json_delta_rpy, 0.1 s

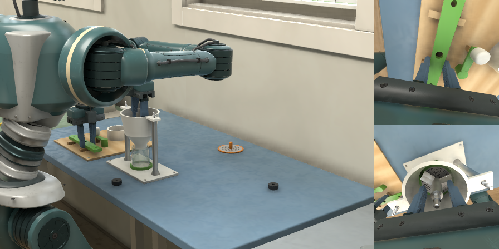R 376 -5 157, 0 -1 -100, -33 -94 0, 44. L 380 245 30, 0 0 -100, 97 -22 0, 27. Base. Camera -858 -1261 658, 72 63 -28, 65 -76 -1

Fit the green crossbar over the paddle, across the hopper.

{"right": {"position": {"x": 0.3, "y": 0.2, "z": 3.0}}, "left": {"position": {"x": -0.4, "y": -0.4, "z": 2.3}, "grip": 0.00}}
